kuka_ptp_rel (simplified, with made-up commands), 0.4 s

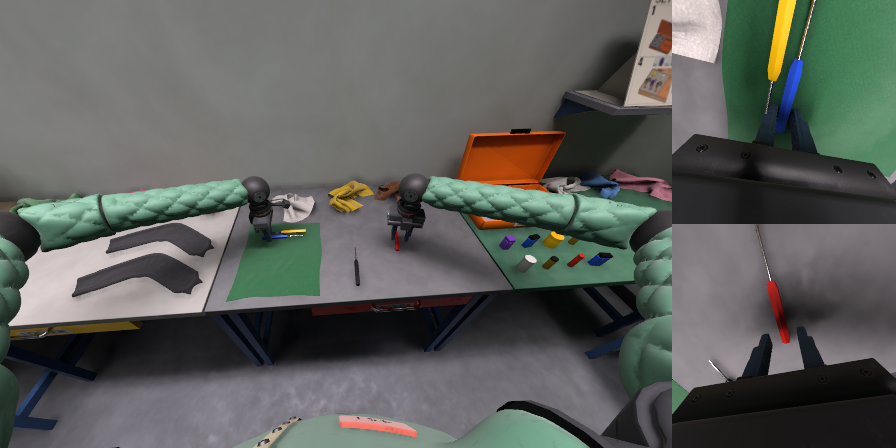R joints 70 59 -85 117 75 -84 72, 660 -281 850, 0 0 -100, -23 -97 0, 36. L joints 77 46 -95 106 77 -79 -29, 737 192 818, 0 0 -100, -100 0 0, 20. Torso joints 678. Base. Head -5 44. Camera 145 -8 1441, 71 -6 -70, -9 -100 0

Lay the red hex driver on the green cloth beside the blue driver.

R: PTP_REL {A1 0.03, A2 -0.21, A3 0.04, A4 -0.05, A5 0.01, A6 -0.09, A7 0.14}
L: PTP_REL {A1 -0.03, A2 0.12, A3 0.01, A4 -0.02, A5 -0.01, A6 0.04, A7 -0.13}
